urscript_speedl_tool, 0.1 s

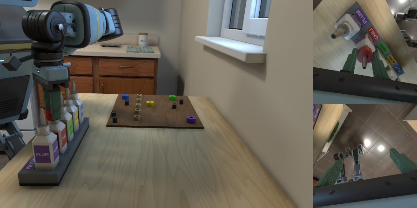R -540 112 454, 0 100 0, -60 0 -80, 110. L -253 229 580, 0 100 0, -67 0 74, 33. Base. Camera 1153, 1 32 95, 100 -4 0

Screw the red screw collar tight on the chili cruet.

speedl(in_tool([0.000, 0.000, 0.000, 0.00, 0.00, 0.00]), a=5) # right
rq_move(0) # right
speedl(in_tool([0.000, 0.000, 0.000, -0.01, 0.00, 0.34]), a=5) # left
rq_move(211) # left
set_base([0.000, 0.000, 0.00])
